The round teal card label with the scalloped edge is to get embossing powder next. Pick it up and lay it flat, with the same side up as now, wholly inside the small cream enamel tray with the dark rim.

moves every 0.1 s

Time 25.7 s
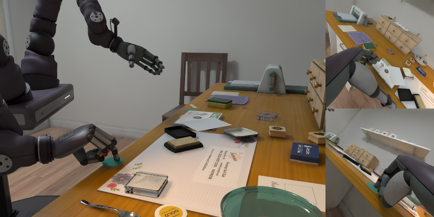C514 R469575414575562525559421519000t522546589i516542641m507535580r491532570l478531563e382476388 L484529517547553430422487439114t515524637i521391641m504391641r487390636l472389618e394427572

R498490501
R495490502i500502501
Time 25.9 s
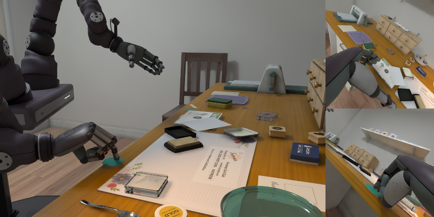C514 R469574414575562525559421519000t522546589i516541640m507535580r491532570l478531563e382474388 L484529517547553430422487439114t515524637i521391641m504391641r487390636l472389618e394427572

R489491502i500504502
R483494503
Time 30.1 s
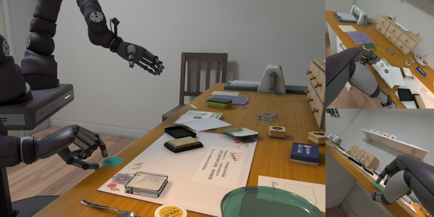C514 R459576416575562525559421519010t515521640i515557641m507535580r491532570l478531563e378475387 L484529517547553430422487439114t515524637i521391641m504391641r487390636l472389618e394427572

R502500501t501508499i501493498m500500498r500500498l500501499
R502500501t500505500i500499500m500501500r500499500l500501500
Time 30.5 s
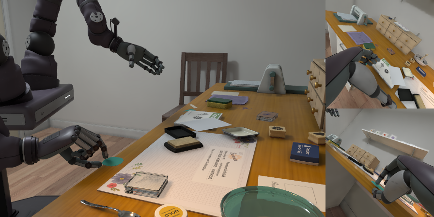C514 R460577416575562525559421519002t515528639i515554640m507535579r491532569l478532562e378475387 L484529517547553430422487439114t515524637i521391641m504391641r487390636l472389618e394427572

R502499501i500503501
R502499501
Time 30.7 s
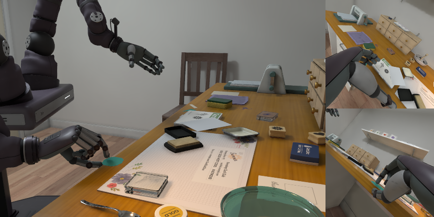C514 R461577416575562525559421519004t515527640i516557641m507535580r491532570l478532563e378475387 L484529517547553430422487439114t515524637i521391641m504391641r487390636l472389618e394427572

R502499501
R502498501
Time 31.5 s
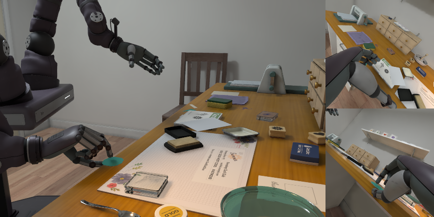C514 R462576416575562525559421519004t515527640i515557641m507535580r491532570l478532563e379476387 L484529517547553430422487439114t515524637i521391641m504391641r487390636l472389618e394427572

R502499501
hold
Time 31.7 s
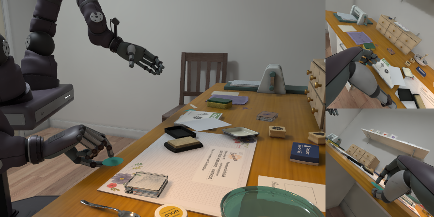C514 R463577416575562525559421519004t515527640i515557641m507535580r491532570l478532563e380476387 L484529517547553430422487439114t515524637i521391641m504391641r487390636l472389618e394427572

hold
hold
R499496500t500506500i500495500
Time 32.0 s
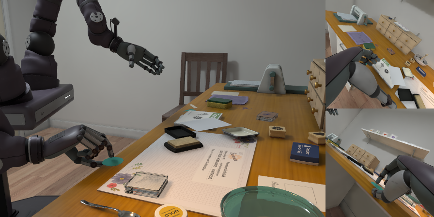C514 R463577416575562525559421519004t515527640i515557641m507535580r491532570l478532563e380476387 L484529517547553430422487439114t515524637i521391641m504391641r487390636l472389618e394427572

R499493500
R500490500t500506500i500494500
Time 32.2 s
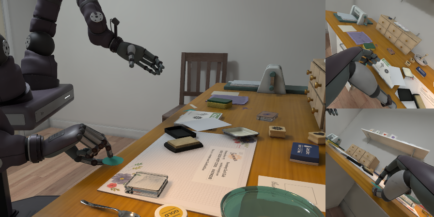C514 R463575416575562525559421519000t516531640i516553641m507535579r491532570l478532563e380475388 L484529517547553430422487439114t515524637i521391641m504391641r487390636l472389618e394427572

R500488501t499506500i499494500
R501487502t499507499i499494500
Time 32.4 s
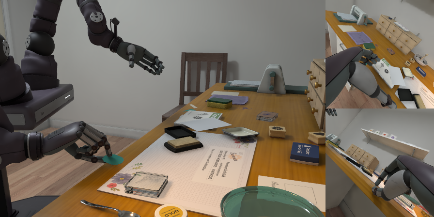C514 R463574416575562525559421519000t516532641i515550641m507535579r491532570l478532563e380473388 L484529517547553430422487439114t515524637i521391641m504391641r487390636l472389618e394427572

R502487502t499505498i500497499
R503489502t499508498i501495498m500500498r500501497l500500498
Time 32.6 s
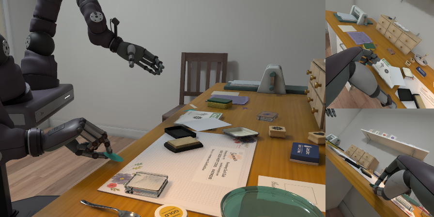C514 R463572416575562525559421519000t515535640i515548641m507535579r491532570l478532563e380471389 L484529517547553430422487439114t515524637i521391641m504391641r487390636l472389618e394427572

R503491502i501494497m500500496r500500496l500500497
R502493501t500505499i501495498r500500496l500500497
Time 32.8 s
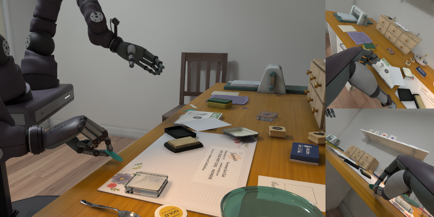C514 R464570416575562525559421519000t515536640i515547641m507535577r491532567l478532560e380470390 L484529517547553430422487439114t515524637i521391641m504391641r487390636l472389618e394427572

R501495501m500500496r500501497l500500497
R500496501m500500497l500501497
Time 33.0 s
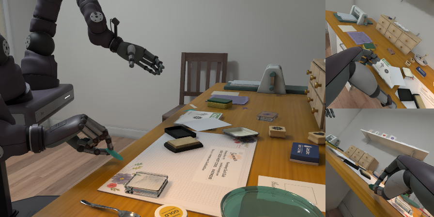C514 R464570416575562525559421519000t515536640i515547641m507535575r491533565l478532559e380469390 L484529517547553430422487439114t515524637i521391641m504391641r487390636l472389618e394427572

hold
hold
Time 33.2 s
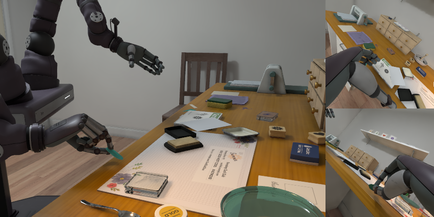C514 R464569416575562525559421519000t515536640i515547641m507535574r491534565l478533557e380469391 L484529517547553430422487439114t515524637i521391641m504391641r487390636l472389618e394427572

R499498501
R500497501
R501495500
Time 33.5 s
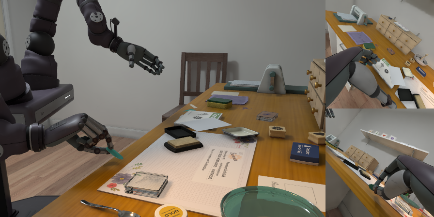C514 R464569416575562525559421519000t515536640i515547641m507535574r491534565l478533557e380469391 L484529517547553430422487439114t515524637i521391641m504391641r487390636l472389618e394427572

R505492499
R508489497
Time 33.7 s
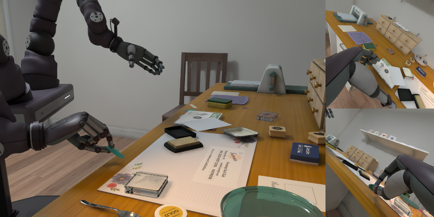C514 R465568416575562525559421519000t515536640i515547641m507535574r491534565l478533557e380468391 L484529517547553430422487439114t515524637i521391641m504391641r487390636l472389618e394427572

R511487496
R511488496e500493504
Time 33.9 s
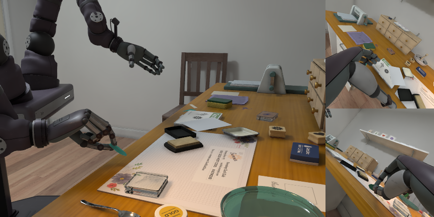C514 R467566415575562525559421519000t515536640i515547641m507535574r491534565l478533557e380466392 L484529517547553430422487439114t515524637i521391641m504391641r487390636l472389618e394427572

R508491498t501504499m500500499r500500499
hold
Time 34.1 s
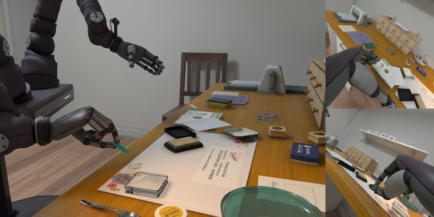C514 R469565415575562525559421519000t516536640i515547641m507535573r491534564l478533557e380465393 L484529517547553430422487439114t515524637i521391641m504391641r487390636l472389618e394427572

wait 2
R499499501
hold
R502497502
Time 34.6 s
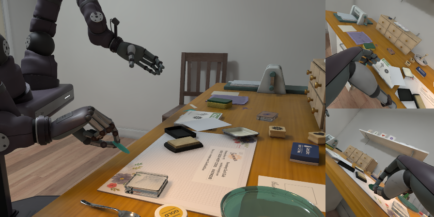C514 R469565414575562525559421519000t516536640i515547641m507536573r491534564l478533557e380465393 L484529517547553430422487439114t515524637i521391641m504391641r487390636l472389618e394427572

R507493504499501500500
R517488509499502500500
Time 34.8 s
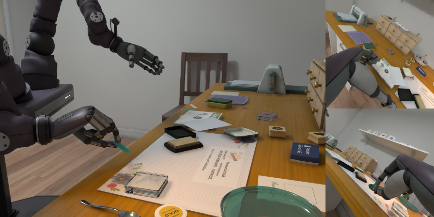C514 R470564415575562524559421519000t516536640i515547641m507536573r491534564l478533557e381465393 L484529517547553430422487439114t515524637i521391641m504391641r487390636l472389618e394427572

R528484515499503500500
R540484521499504499500
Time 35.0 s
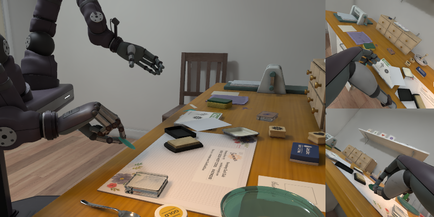C514 R472562416575562523559421519000t516536640i515547641m507536573r491534564l478533557e382463394 L484529517547553430422487439114t515524637i521391641m504391641r487390636l472389618e394427572

R550484526499504499500
R556487530499504499500
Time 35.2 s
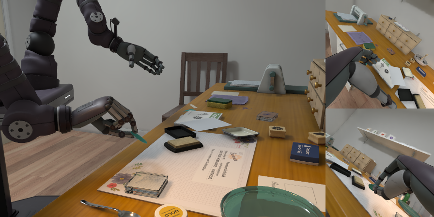C514 R482559420576561521559421517000t516536640i515547641m507536573r491534564l478533557e387463396 L484529517547553430422487439114t515524637i521391641m504391641r487390636l472389618e394427572

R559490532499504500500
R559493533499505501500
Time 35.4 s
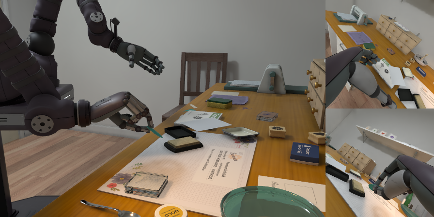C514 R492558425577561519559421516000t516536640i515547641m507536573r491534564l478533557e392463397 L484529517547554430422487439114t515524637i521391641m504391641r487390636l472389618e394427572

R559494534499505501500
R558495535499506502500
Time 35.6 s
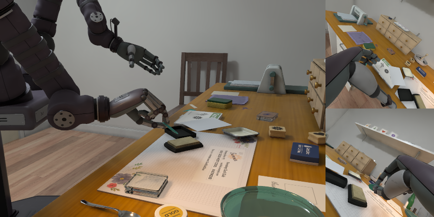C514 R502557431577562517560421515000t516536640i515547641m507536573r491534564l478533557e399465399 L484529517547554430422487439114t515524637i521391641m504391641r487390636l472389618e394427572

R558497536499507503500
R558499537498508504500e544511518
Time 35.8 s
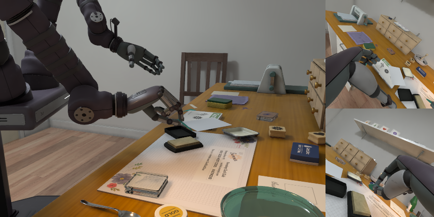C514 R512557436576563514562422513000t516536640i515547641m507536573r491534564l478533557e406467401 L484529517547554430422487438114t515524637i521391641m504391641r487390636l472389618e394427572

R557500538498508504500
R557501538498509505500
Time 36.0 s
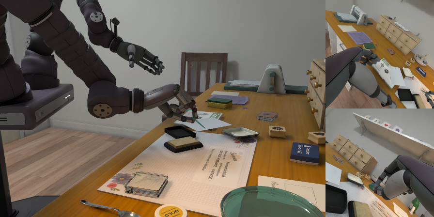C514 R522557442576565510564424511000t516536640i515547641m507536573r491534564l478533557e414469404 L484529517547553430422487439114t515524637i521391641m504391641r487390636l472389618e394426572

R556502539498509506500
R555503539498510507500
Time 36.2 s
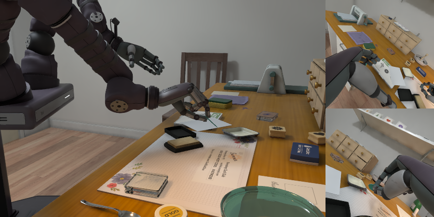C514 R532557448574567505567426508000t516536640i515547641m507536573r491534564l478533557e422471409 L484529517547553430422487438114t515524637i521391641m504391641r487390636l472389618e394426572

R553505538498510507500
R548506535498510507500
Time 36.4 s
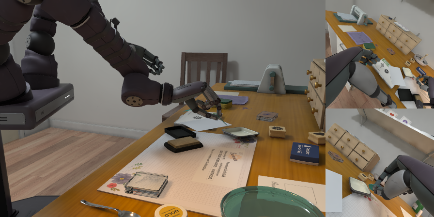C514 R541559455571570501570429505000t516536640i515547641m507536573r491534564l478533557e429473416 L484529517547553430422487438114t515524637i521391641m504391641r487390636l472389618e394426572

R542507531498509506500
R533507525499508505500
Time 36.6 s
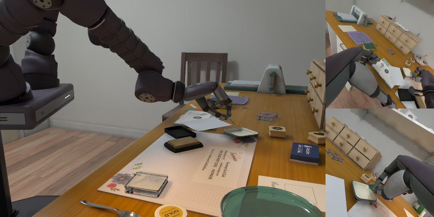C514 R547560459569572497572431503000t516536640i515547641m507536573r491534564l478533557e436475423 L484529517547553430422487438114t515524637i521391641m504391641r487390636l472389618e394426572

R523506517499506503500e519513522
R514503510499504502500
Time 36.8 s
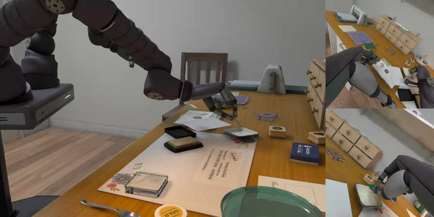C514 R553562463566575493575434499000t516536640i515547641m507536573r491534564l478533557e439477428 L484529517547553430422487439114t515524637i521391641m504391641r487390636l472389618e394426572

R506501505
hold
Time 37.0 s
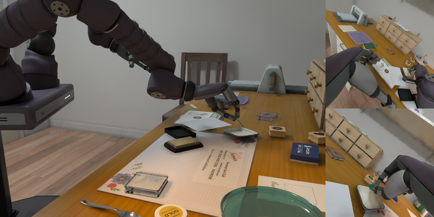C514 R555562464566575492575434499000t516536640i515547641m507536573r491534564l478533557e441478429 L484529517547553430422487439114t515524637i521391641m504391641r487390636l472389618e394426572

hold
hold
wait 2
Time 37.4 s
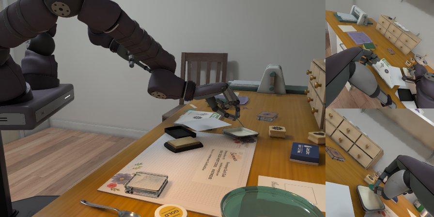C514 R555562465565575492575434499000t516536640i515547641m507536573r491534564l478533557e441478430 L484529517547553429422487439114t515524637i521391641m504391641r487390636l472389618e394426572

R499499499
hold
R499499499
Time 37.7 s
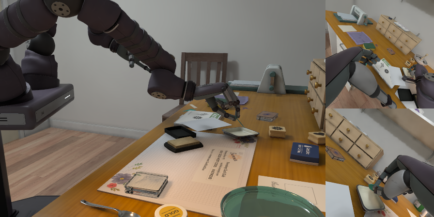C514 R555562464565575492575434499000t516536640i515547641m507536573r491534564l478533557e441478430 L484529517547553429422487439114t515524637i521391641m504391641r487390636l472389618e394426572

hold
hold
R502502499
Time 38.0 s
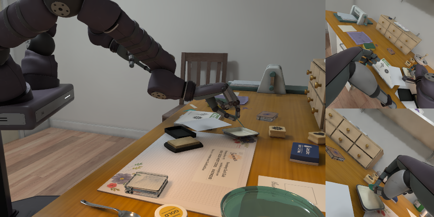C514 R555562464565575492575434499000t516536640i515547641m507536573r491534564l478533557e441478430 L484529517547553429422487439114t515524637i521391641m504391641r487390636l472389618e394426572

R504505498
R506509497
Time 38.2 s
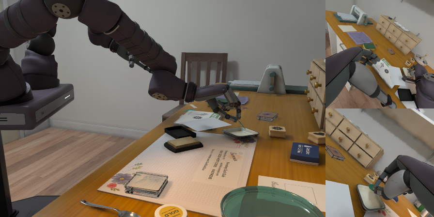C514 R556564464565575492575434499000t516536640i515547641m507536573r491534564l478533557e441479430 L484529517547553429422487439114t515524637i521391641m504391641r487390636l472389618e394426572

R505510497
R503509498
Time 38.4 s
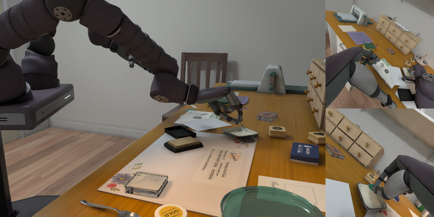C514 R557565463565575492575434499000t516536640i515547641m507536573r491534564l478533557e442480430 L484529517547553430422487439114t515524637i521391641m504391641r487390636l472389618e394426572

R501508499
hold
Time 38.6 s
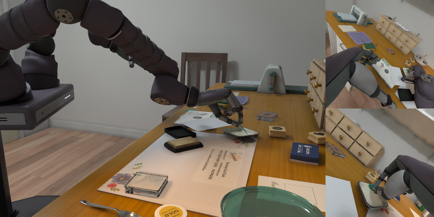C514 R557567463565575492575434499000t516536640i515547641m507536573r491534564l478533557e442482430 L484529517547553430422487439114t515524637i521391641m504391641r487390636l472389618e394426572

hold
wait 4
R499499502
